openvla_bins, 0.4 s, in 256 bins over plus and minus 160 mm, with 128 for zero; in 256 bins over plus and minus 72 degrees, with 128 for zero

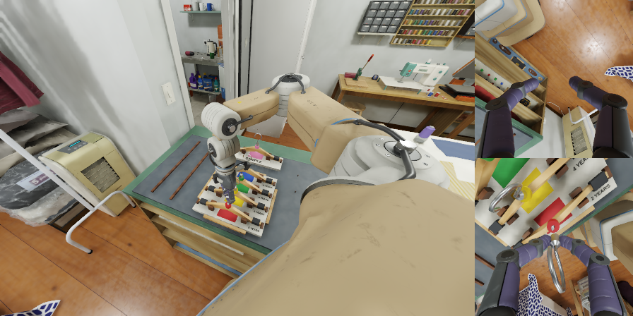R -36 139 575, 0 73 68, 43 62 -66, 7, tips 0 -11 146, 0 13 146. L -434 329 265, 0 73 68, -91 29 -31, 41, tips 0 29 146, 0 -29 146. Base. Head -48 43. Camera 650, 0 -73 -68

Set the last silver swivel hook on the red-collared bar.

127 138 142 125 128 128 0 128 128 128 128 128 128 128 128 128 128 128 128 83 128 128 128 128 128 128 128 128 128 128 128
